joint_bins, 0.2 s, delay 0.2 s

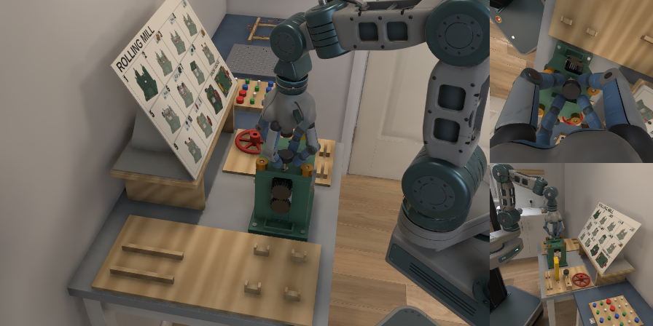R joints -77 61 -1 117 0 63 1, 396 244 197, 1 0 -100, 97 25 1, 39, tips 0 -29 157, 29 0 157, 0 29 158, -28 0 158. Torso joints 590. Base. Camera -187 835 849, 60 -49 -63, -63 -77 0

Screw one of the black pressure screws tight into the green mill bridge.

133 124 126 131 124 128 39 61 128 128 128 128 128 128 128 128 128 128 128 128 128 128 128 128
